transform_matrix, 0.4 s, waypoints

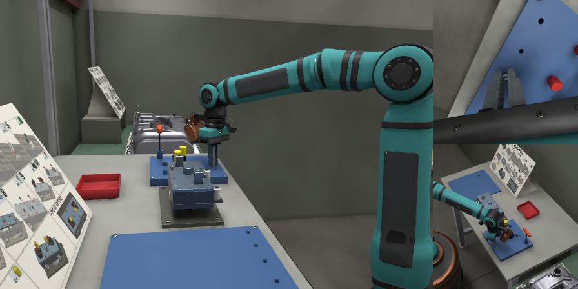R 534 -347 917, 0 0 -100, 52 85 0, 8. Camera 450 753 1241, 7 -97 -23, -100 -8 3
matrix: -0.851 0.525 0.000 0.534 0.525 0.851 0.001 -0.347 0.001 0.001 -1.000 0.917; gripper: 0.008

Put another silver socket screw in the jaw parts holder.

matrix: -0.851 0.525 0.000 0.534 0.525 0.851 0.001 -0.347 0.001 0.001 -1.000 0.916; gripper: 0.018
